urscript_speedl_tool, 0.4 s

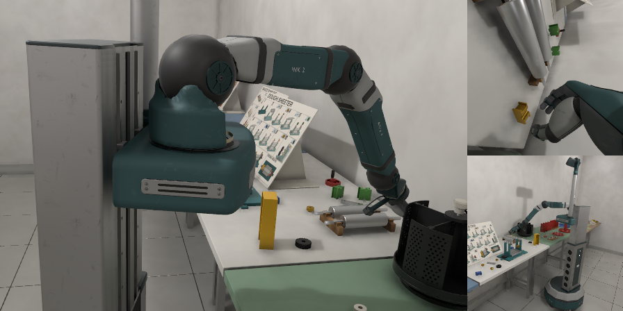R 535 478 1145, 67 74 -9, 13 0 99, 35, tips 15 22 124, 21 71 125, 4 72 125. Base. Camera 1389, 2 26 96, 100 -6 0

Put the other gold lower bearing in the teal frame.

speedl(in_tool([0.053, 0.001, 0.060, 0.00, -0.02, 0.00]), a=5)
rq_move(174)
set_thumb([0.000, 0.011, 0.000])
set_index([0.000, -0.004, 0.000])
set_middle([0.000, 0.000, 0.000])
set_base([0.000, 0.000, 0.000])
